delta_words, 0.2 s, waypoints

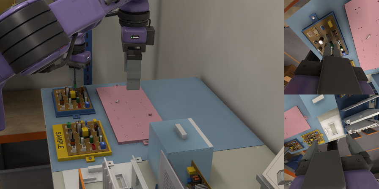R -8 369 861, 0 100 0, 9 0 -100, 94. L -209 611 1332, 0 100 0, 93 -1 -36, 10. Base. Camera 1484, 2 44 90, 100 -4 0

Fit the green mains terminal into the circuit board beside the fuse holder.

R right 0 L left 54 down 1 away 30 ccw 28 close 3 B500500500
